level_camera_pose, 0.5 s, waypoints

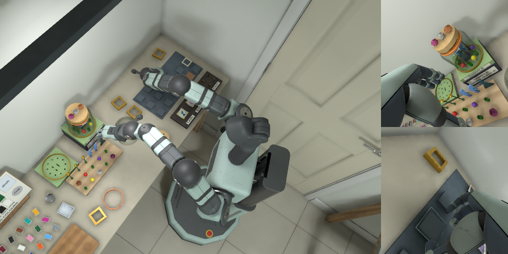R 13 1494 915, 1 100 0, 55 -1 83, 36, tips 13 6 94, 12 73 95, 5 36 62, -8 33 55. L -156 1259 475, 0 100 0, 96 0 -28, 81, tips 13 10 103, 18 -89 104, 3 -89 105, -11 -90 102. Base. Camera 1526, 13 91 39, 99 -14 0
R503873479501600500555499583036t500500500i500500500m500500500r500500500 L461815369500600500596500472081t500500500i500500500m500500500r500500500 B500500500

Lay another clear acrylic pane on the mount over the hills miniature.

R504878480501600500556500583036i500499500m500500499
